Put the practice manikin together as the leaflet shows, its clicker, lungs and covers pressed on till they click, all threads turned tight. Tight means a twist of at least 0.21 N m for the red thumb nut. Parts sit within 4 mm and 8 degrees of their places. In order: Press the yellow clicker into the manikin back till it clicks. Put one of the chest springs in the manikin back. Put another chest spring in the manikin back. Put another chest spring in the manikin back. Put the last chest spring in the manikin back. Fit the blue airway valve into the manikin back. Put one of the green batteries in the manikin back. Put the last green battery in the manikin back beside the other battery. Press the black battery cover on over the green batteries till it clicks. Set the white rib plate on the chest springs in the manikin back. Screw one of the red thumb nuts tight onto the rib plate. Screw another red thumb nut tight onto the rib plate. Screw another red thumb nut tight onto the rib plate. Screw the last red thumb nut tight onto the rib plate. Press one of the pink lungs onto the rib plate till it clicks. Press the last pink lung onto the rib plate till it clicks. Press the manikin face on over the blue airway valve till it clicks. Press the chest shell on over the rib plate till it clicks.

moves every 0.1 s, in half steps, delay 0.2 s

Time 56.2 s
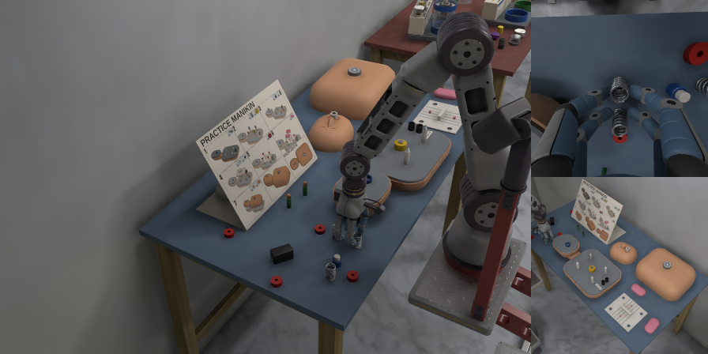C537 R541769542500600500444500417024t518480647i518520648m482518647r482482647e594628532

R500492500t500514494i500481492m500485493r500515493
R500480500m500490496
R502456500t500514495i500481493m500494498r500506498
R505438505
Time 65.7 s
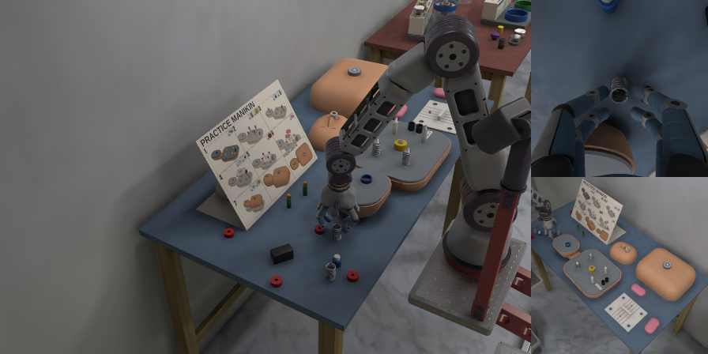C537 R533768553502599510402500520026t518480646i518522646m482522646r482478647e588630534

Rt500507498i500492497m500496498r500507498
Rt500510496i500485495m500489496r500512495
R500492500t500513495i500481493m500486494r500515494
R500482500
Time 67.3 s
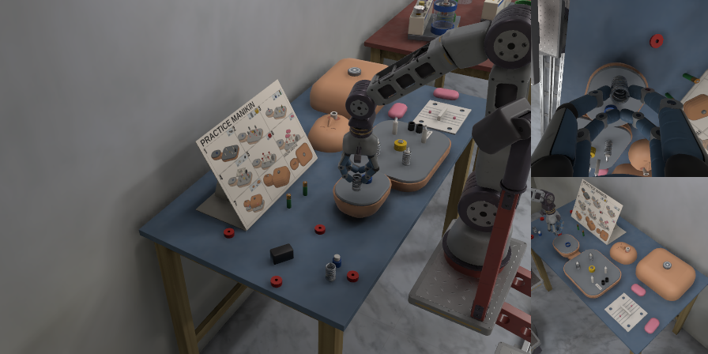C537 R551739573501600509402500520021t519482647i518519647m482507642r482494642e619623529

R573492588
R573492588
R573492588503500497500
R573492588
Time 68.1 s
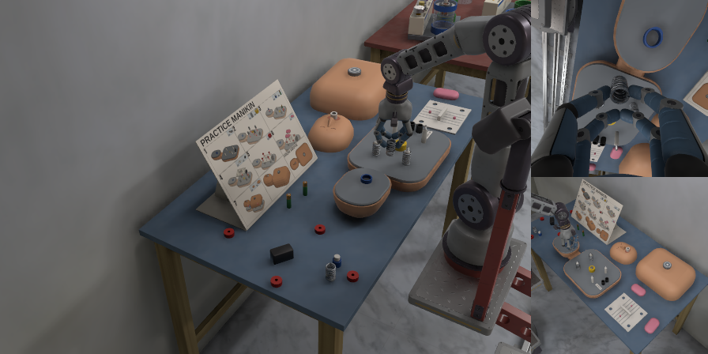C537 R580735609502600510402500520021t519482647i518519647m482507642r482494642e621623532

R573492588500500498500
R571492587
R571496589
R571500587
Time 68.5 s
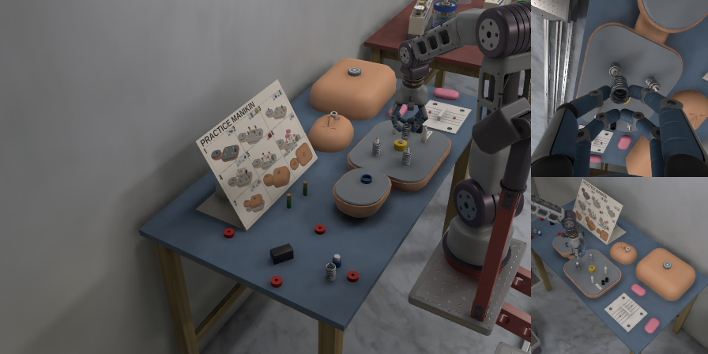C537 R595733626502600509402500520021t519482647i518519647m482507642r482494642e619624540

R568508582
R562516573
R544524553
R526528530
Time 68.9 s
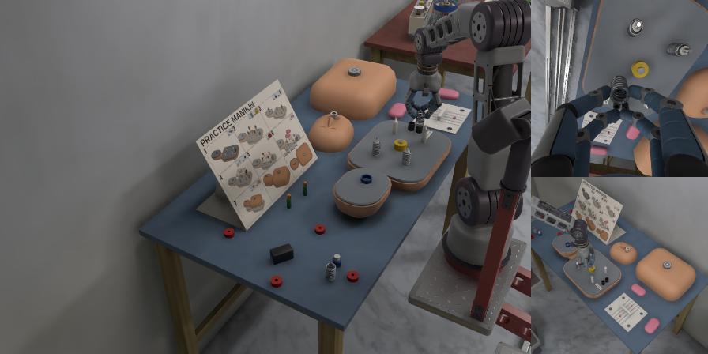C537 R610733644502600509402500520021t519482647i518519647m482507642r482494642e620627554

R510518512
hold
R500500500
hold
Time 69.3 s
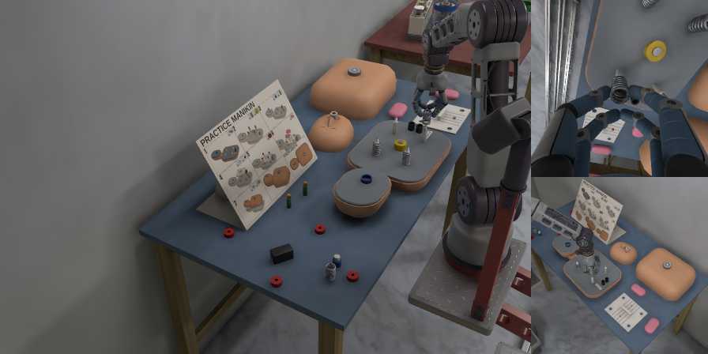C537 R616738651502600509402500520021t519482647i518519647m482507642r482494642e621629562

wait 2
R498514500502500500500
R500526500504500501500
R500530500
R500524500
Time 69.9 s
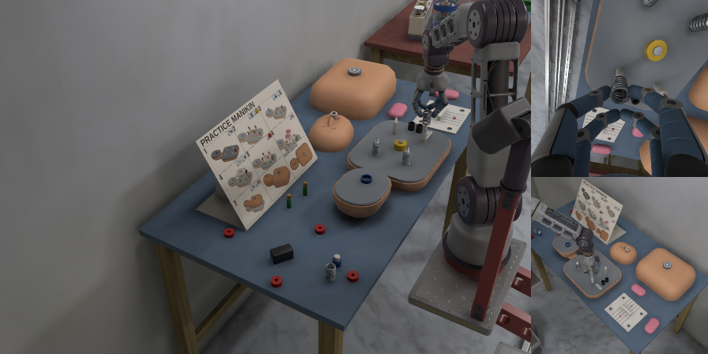C537 R616739652502599510402500520021t519482647i518519647m482507642r482494642e621629562

R500520500
R500516500
R500510500
hold
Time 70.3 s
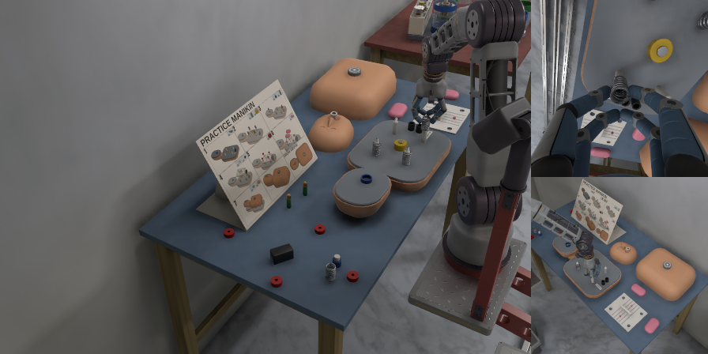C537 R616744652502599512402499520021t519482647i518519647m482507642r482494642e621630564

hold
hold
R500518500
R500538500
R500548500
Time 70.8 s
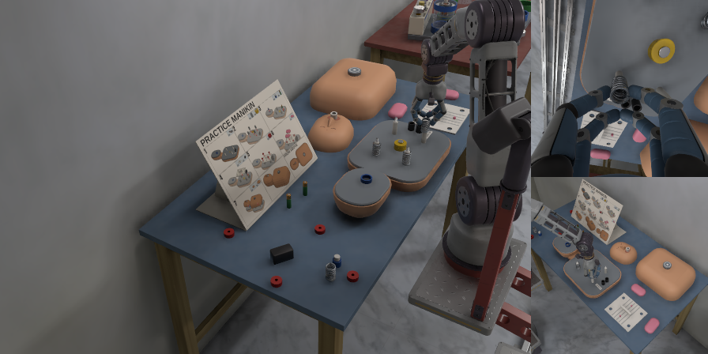C537 R616745652502599512402499520021t519482647i518519647m482507642r482494642e621630565

R500542500
R500534500
R500522500
R500510500
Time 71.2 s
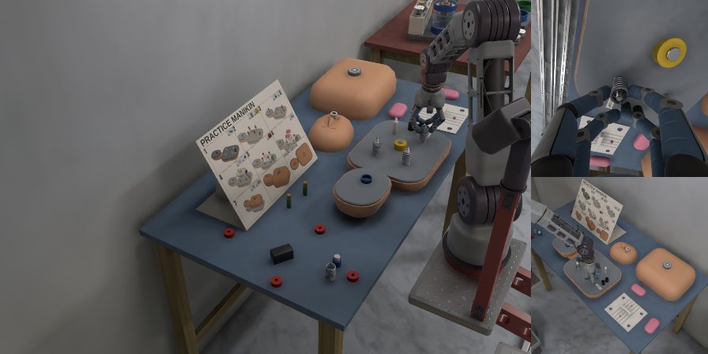C537 R616754652502599511402499520021t519482647i518519647m482507642r482494642e620632569

hold
hold
Rt500506498i500490497m500498499r500502499
R500500500t500501500i500499500m500499500r500501500
R500498500t500499500i500501500m500501500r500499500
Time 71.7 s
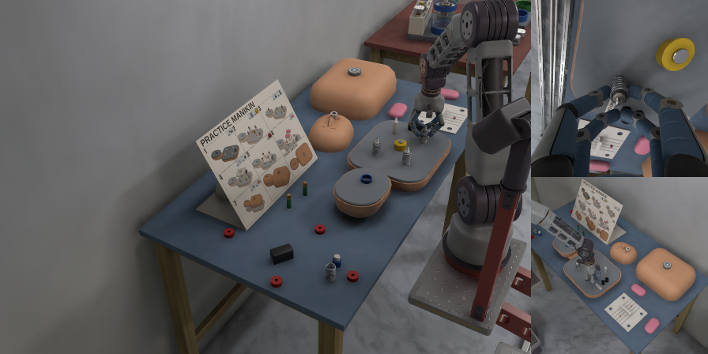C537 R616757652502599512402499520021t519482647i518519647m482507642r482494642e620633571

R500494500
R500478500t500499500i500501500m500501500r500499500
R497456495m500502500r500498500
R486436481t500495500i500504500m500506501r500494501
R474428460t500492500i500508500m500514503r500485503
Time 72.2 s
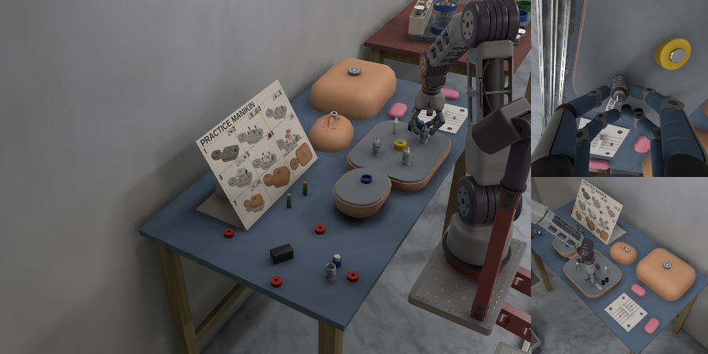C537 R616754651502599511402499520025t519480647i518521647m482508642r482493642e620632570

R459444436498502500500i500507499m500515503r500484503
R446466419498502502500i500503500m500513503r500487503
R440488411498504502500r500492502
R440500407498504502500m500504501
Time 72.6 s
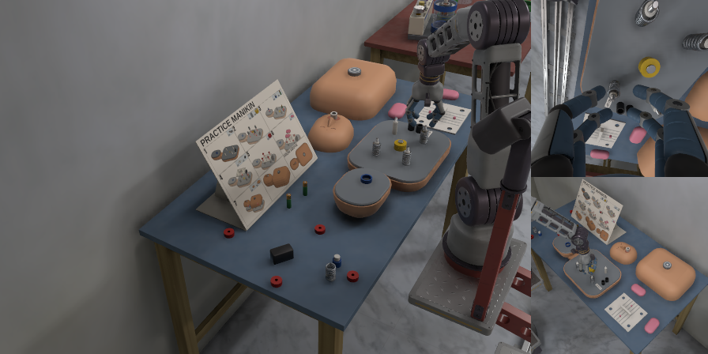C537 R610741642502599511402500521039t519473647i518528647m482521645r482479645e620628557

R438510409496504501500
R438512409496504501500m500502500r500498500
R438514409498504502500
R440514409497504503500
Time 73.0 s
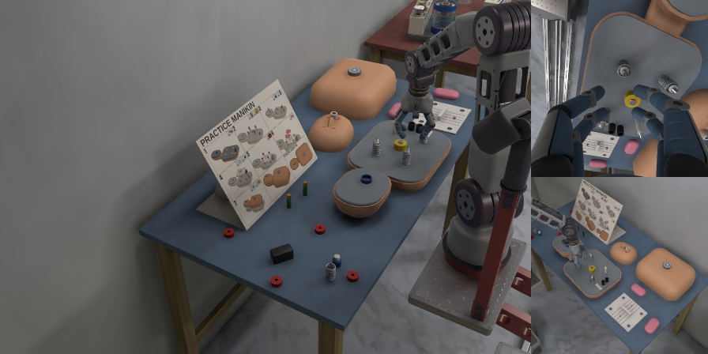C537 R597741623502600510403500524039t519472647i518527647m482526646r482474647e619625543

R440514409495504503500
R440514411495504503500
R440514409498504502500
R440512409498504502500
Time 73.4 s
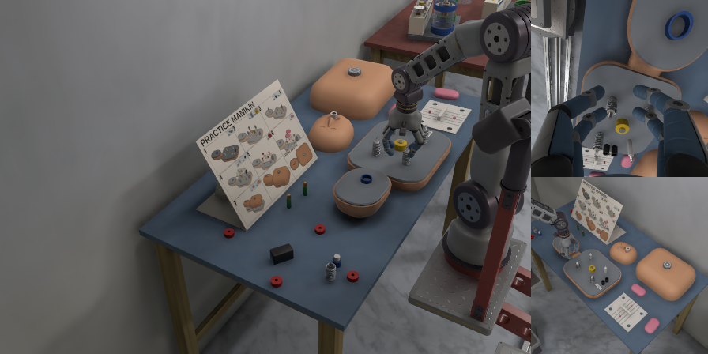C537 R585744604502600508404499527039t519472647i518527647m482527646r482472647e620624533

R438512409496504501500
R438514411495504503500
R438514411495504503500
R438514411495504503500
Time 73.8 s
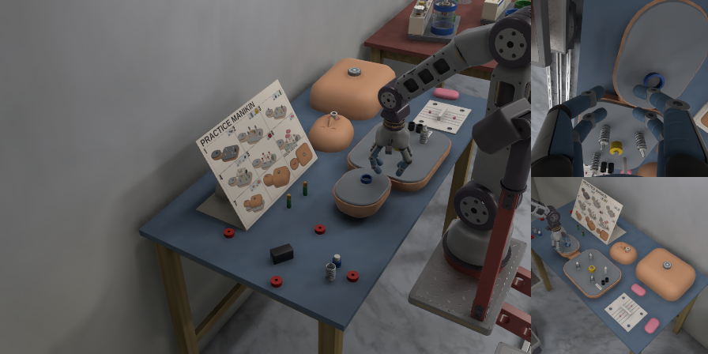C537 R573746586502600507404500529039t519472647i518527647m482527646r482472647e622623528

R436512410495504503500
R436512408495504503500
R438512409496504501500
R438514411496504501500
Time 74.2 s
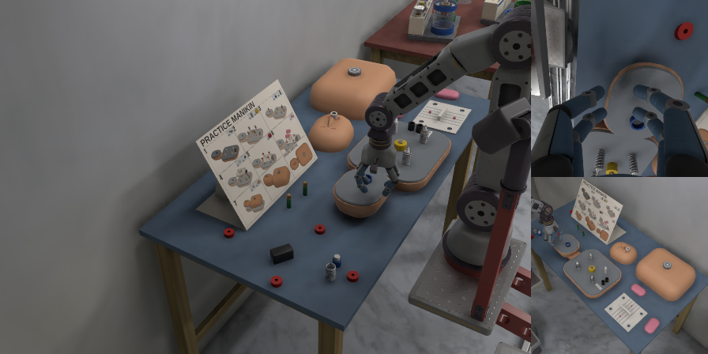C537 R560749567501600505405499532039t519472647i518527647m482528646r482472647e622623528

R436514410496504501500
R436512408495504503500
R436512408495504503500
R436512410495504503500
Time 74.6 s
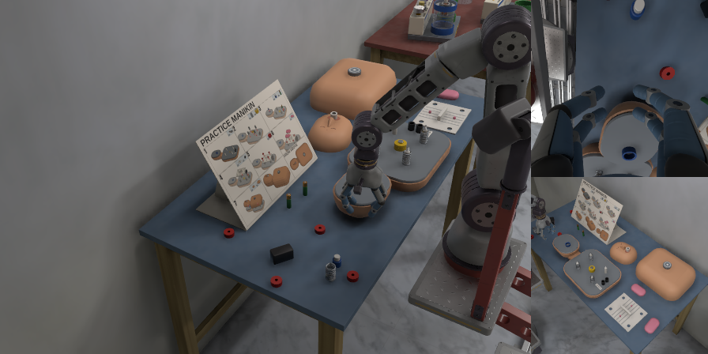C537 R548752548501600503406500535039t519472647i518527647m482528646r482472647e616624529

R436516410496504501500
R436516410496504501500
R437520413
R444522420496502501500
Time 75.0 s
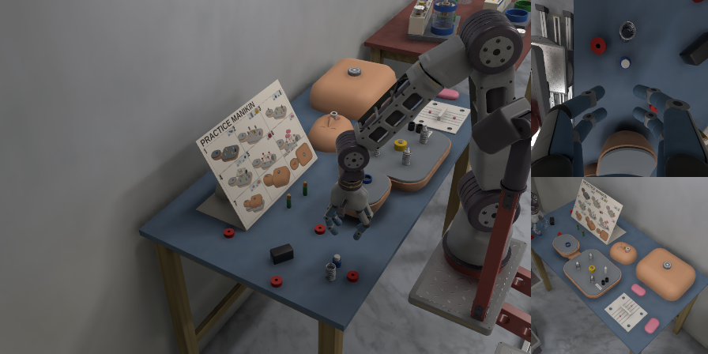C537 R536755530500600502407500538039t519472647i518527647m482528646r482472647e605625528

R458524442
R473522463
R487514483
hold
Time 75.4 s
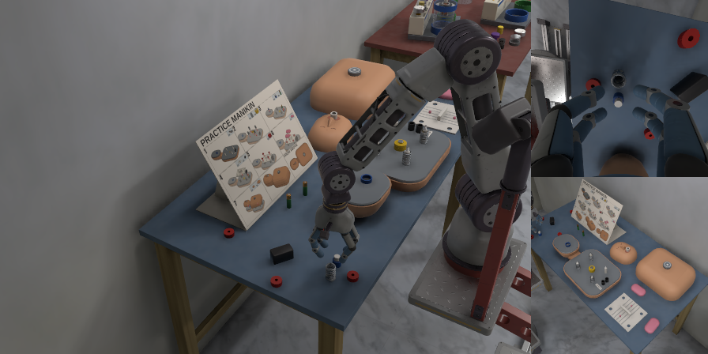C537 R526759515500600500408500539039t519472647i518527647m482528646r482472647e593628523

hold
hold
R498500500
hold
R500500500
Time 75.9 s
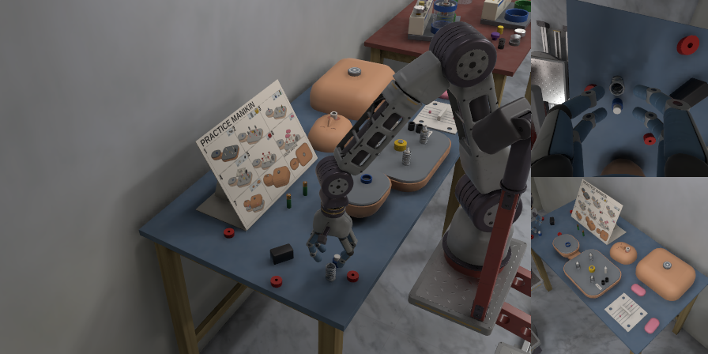C537 R525761514500600500408500539039t519472647i518527647m482528646r482472647e590629522

hold
R502502500
R503518503
R507534506
R507540504
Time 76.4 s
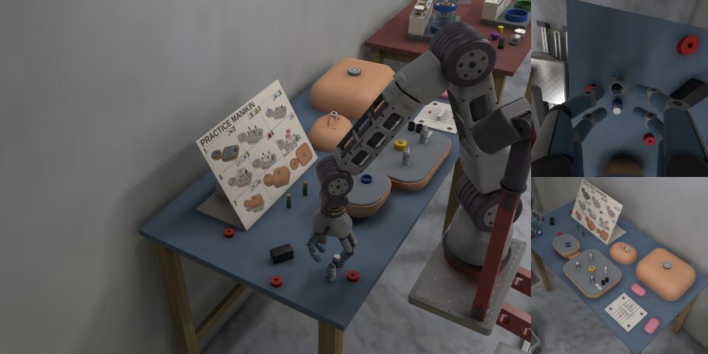C537 R525761514500600500408500539039t519472647i518527647m482528646r482472647e590629522

R504532501
R500520500
hold
hold
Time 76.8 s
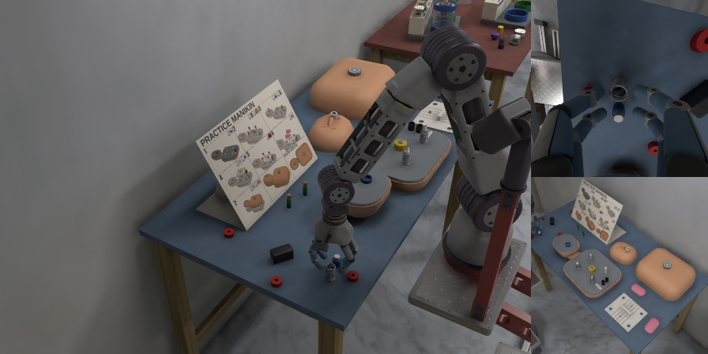C537 R526768515500600500408500539039t519472647i518527647m482528646r482472647e586630522

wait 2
R500502500t500504499i500496499m500497500r500503500
Rt500508499i500492499m500493500r500507500
R502502500t500511500i500489500m500490500r500510500
Rt500505500i500496500m500495500r500505500
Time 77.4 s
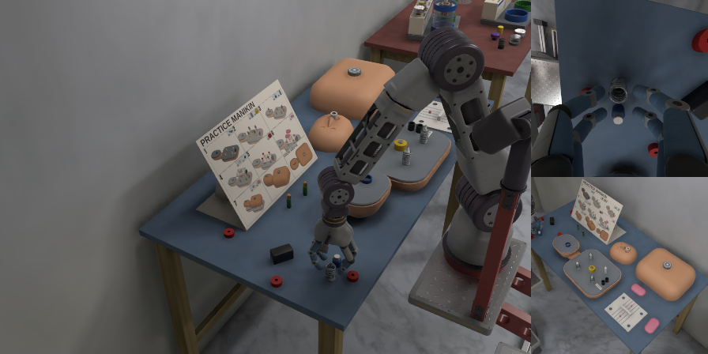C537 R526769515500600500408500539036t519474647i518526647m482526646r482473647e585631522

Rt500504499i500494498m500494498r500506498
Rt500506497i500488495m500490496r500510496
Rt500510496i500483494m500486495r500515495
Rt500510496i500485495r500512496
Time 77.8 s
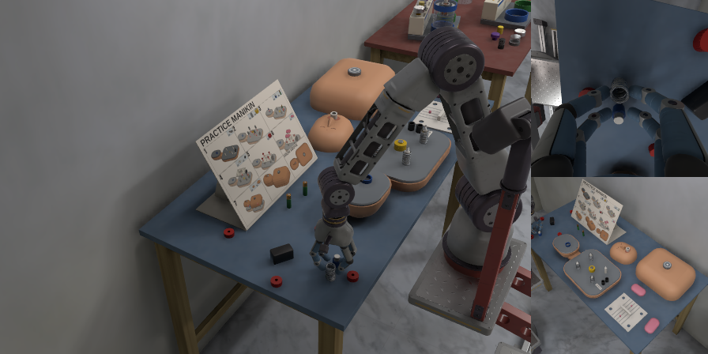C537 R526769515500600500408500539023t519480646i518520646m482518646r482482646e585631522

R500492500t500512496i500484495m500492497r500508497
R500478500m500496499
R500454502r500503499
R503436507
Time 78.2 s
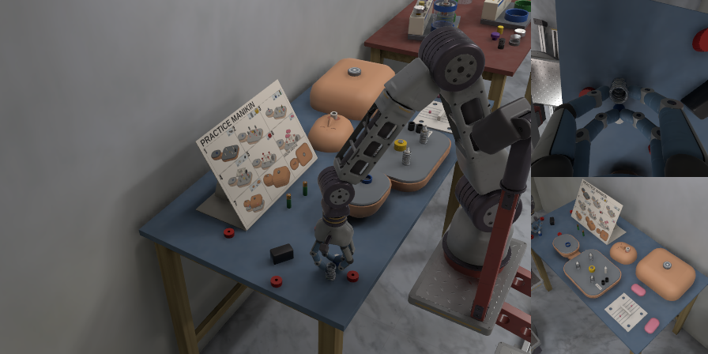C537 R526768515500600500408500539021t519481646i518518646m482507642r482493642e585631522

R512418527
R523416552500498500500
R536428578502496500500
R543450593502494498500
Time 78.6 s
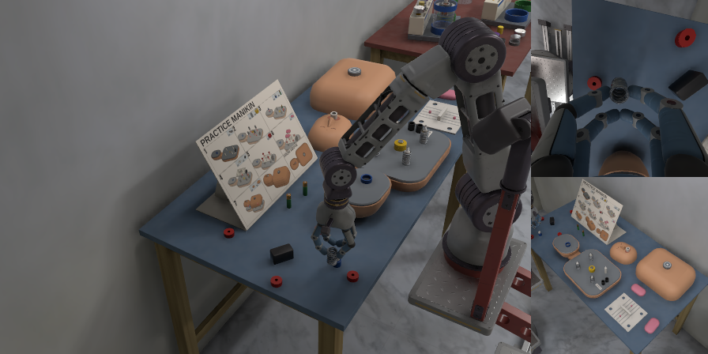C537 R528754518500600500408500539021t519481646i518519646m482507642r482493642e595627524

R547468602500494498500
R548480607500492498500
R550486609502490498500
R550488609502490498500
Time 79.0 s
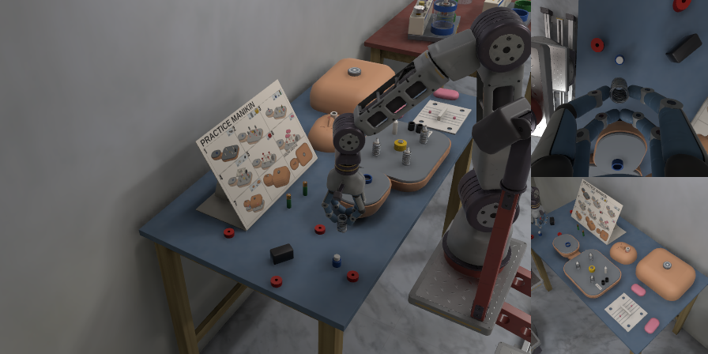C537 R536744537500600499406500535021t519482646i518519646m482507642r482493642e611624528

R550490609502492498500
R550490609502492498500
R550490609502490498500
R550490609502490498500
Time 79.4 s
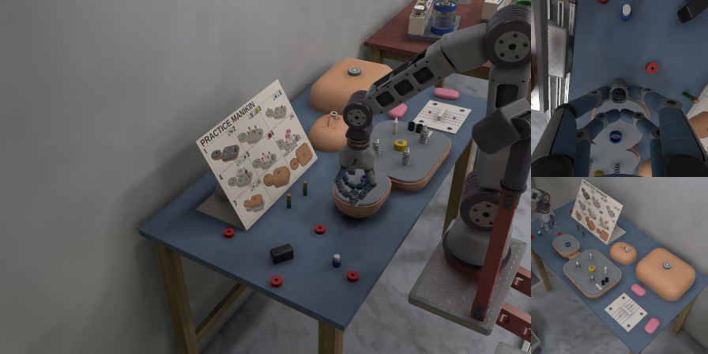C537 R546742559500600499404500529021t519482646i518519646m482507642r482493642e618623529

R547492611502490498500
R547490611502492498500
R547490611500492498500
R550490609500492498500
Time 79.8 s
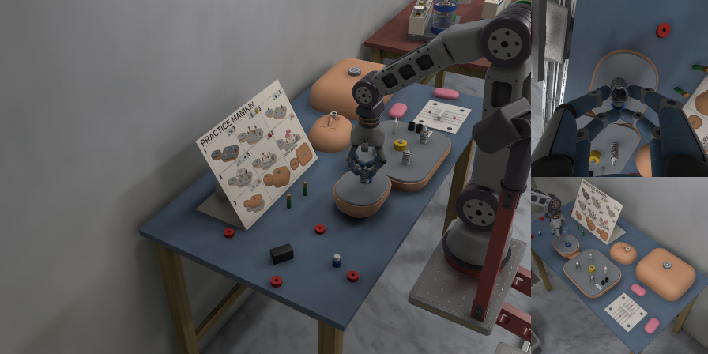C537 R556739582500600500402500522021t519482646i518519646m482507642r482493642e618624531

R549492611502490498500
R549490611502490498500
R547490611502490498500
R547490611500492500500
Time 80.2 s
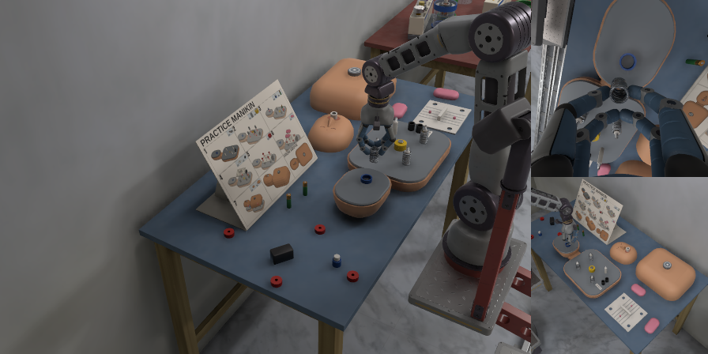C537 R566737604500600500401500516021t519482646i518519646m482507642r482493642e615624537

R549490611500492500500
R549490611500490498500
R548488609502490498500
R548490609502492498500
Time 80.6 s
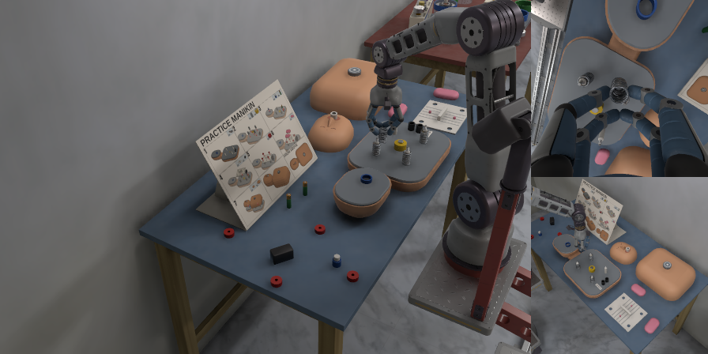C537 R576735626499600499401499510021t519482646i518519646m482507642r482493642e612626549

R550492609502492498500
R548496609500492498500
R547504604500494500500
R542514597502496500500
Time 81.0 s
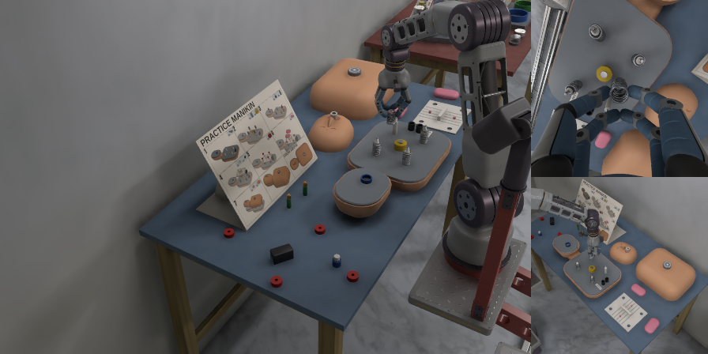C537 R586733649500600500400500503021t519482646i518519646m482507642r482493642e612630563

R532524568
R516528540
R507520516
hold
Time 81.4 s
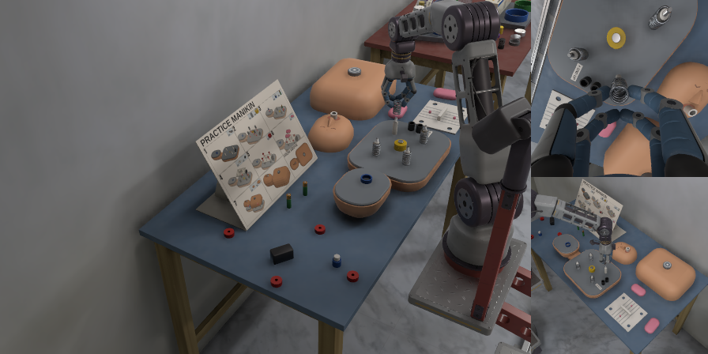C537 R594737665500600500400500501021t519482646i518519646m482507642r482493642e612637578

hold
hold
hold
R498504500500500498500
R497510497503500497500
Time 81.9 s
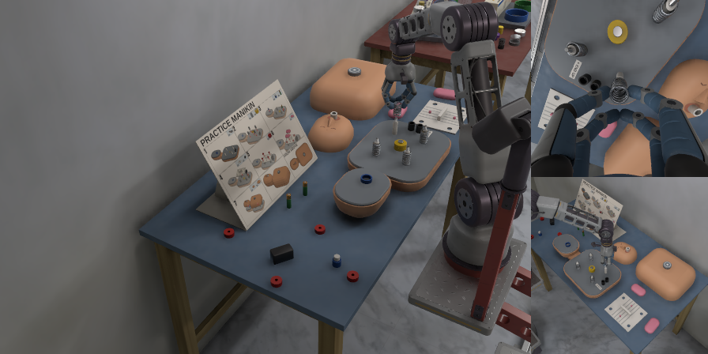C537 R594738667500600500400500501021t519482646i518519646m482507642r482493642e612638580

R497522497
R500532498
R500534500
R500526500
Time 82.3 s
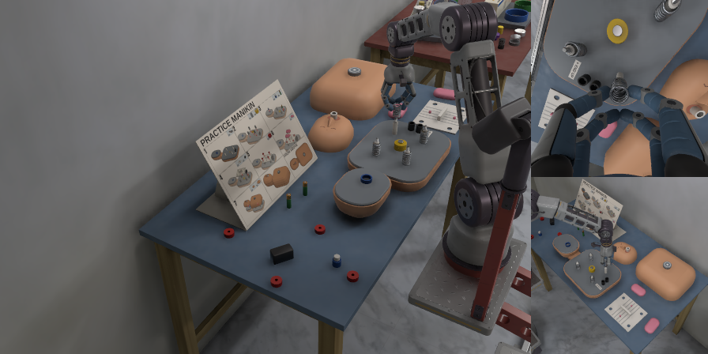C537 R594740666501600502400501501021t519482646i518519646m482507642r482493642e612638580

R500514500
hold
hold
hold
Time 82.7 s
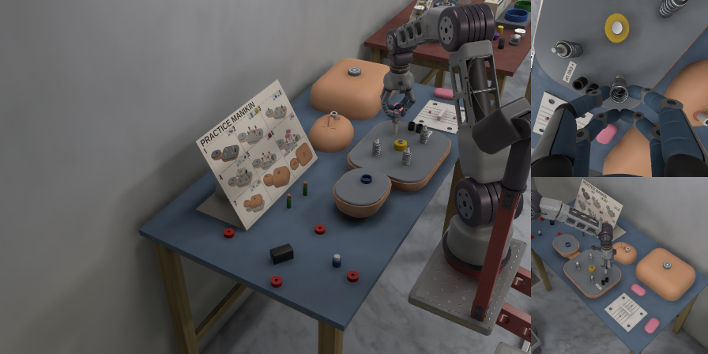C537 R594746666501600502400501501021t519482646i518519646m482507642r482493642e611640582

R500518500
R500538500
R498548500
R500542500
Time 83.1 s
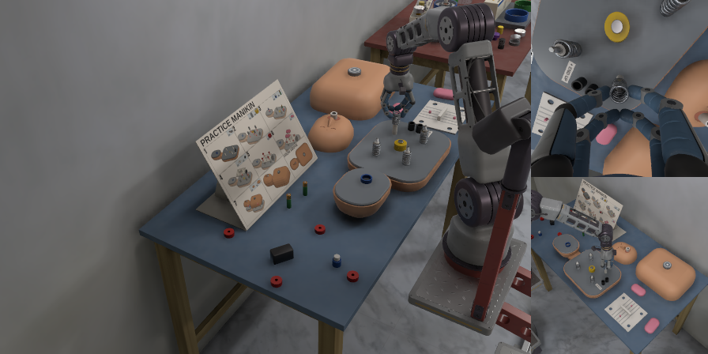C537 R594748666501600502400501501021t519482646i518519646m482507642r482493642e611640582

R500534500
R500524500
R500512500
hold
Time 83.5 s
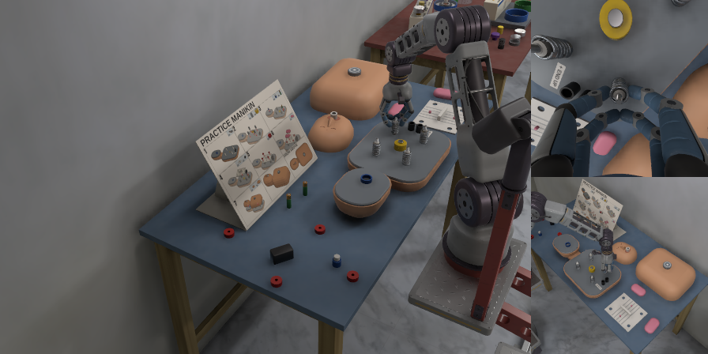C537 R594756667501600502400501501021t518482646i518519646m482507642r482493642e611642586

R500500498
hold
Rt500508497i500487495m500498499r500502499
Rt500503499i500496499m500499500r500501500
R500498500t500499500i500501500m500501500r500499500
hold
R500494500t500499500i500501500m500501500r500499500
R500476498t500499500m500501500r500499500
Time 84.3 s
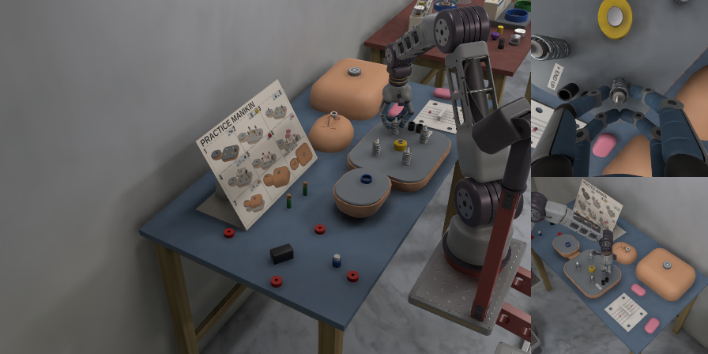C537 R594757667501600502400501501024t518480646i518520646m482507642r482493642e610643587

R497454495t500497500i500503500m500503500r500497500
R489434477t500495500i500505500m500510502r500490502
R477426454i500504500m500513503r500487503
R467440427t500498500m500512503r500488503
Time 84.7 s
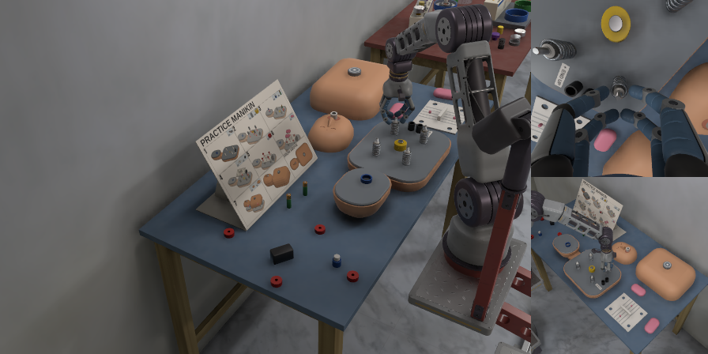C537 R594751666501600502400501501028t518478646i518522647m482509642r482491642e611641584

R458464409m500509502r500491502
R455486398m500505502r500495502
R453498396m500503501r500497501
R453508398498500502500m500502501r500498501
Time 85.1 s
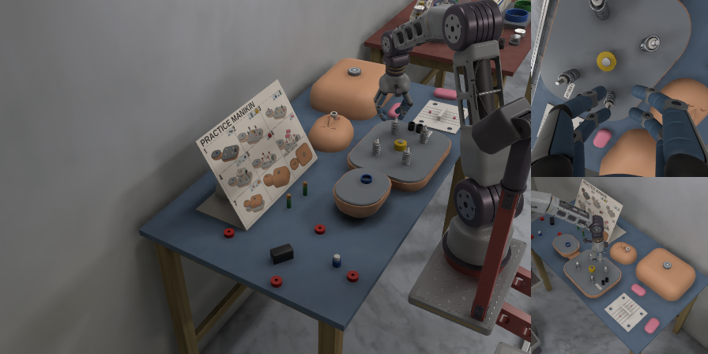C537 R587740650501600502400501501034t518475646i518525647m482522645r482478645e611633570

R453510398
R453510398
R453510398
R452512400
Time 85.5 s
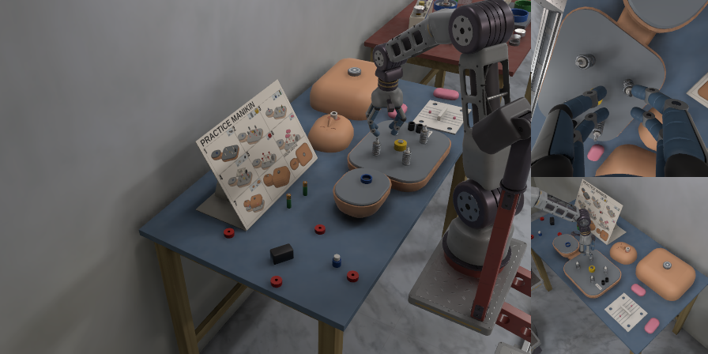C537 R577741629501600501400501501034t518475646i518525647m482525647r482475647e610628556

R452512400
R453510398
R453510398498498502500
R453510398
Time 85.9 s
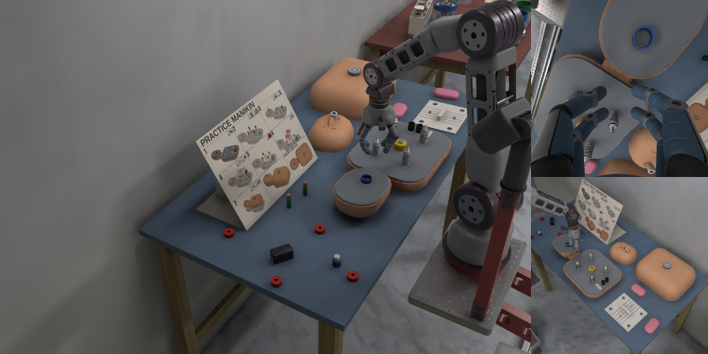C537 R567744608502600502400502501034t518475646i518525647m482525647r482475647e611626545

R453512398
R455510398
R452510400
R452510400497500503500
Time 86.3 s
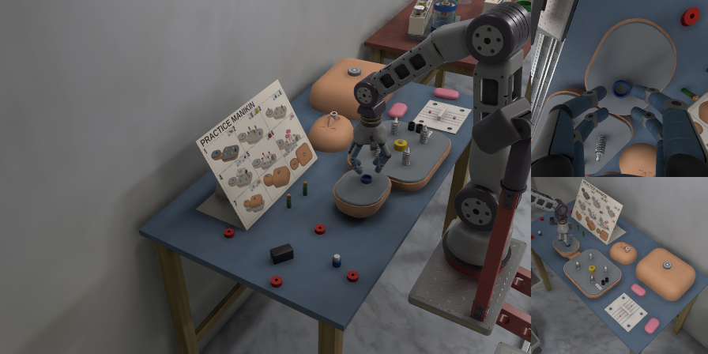C537 R558746587502600501400502500034t518475646i518525647m482525647r482475647e613624537

R451512397
R453510398
R450510399
R452512400
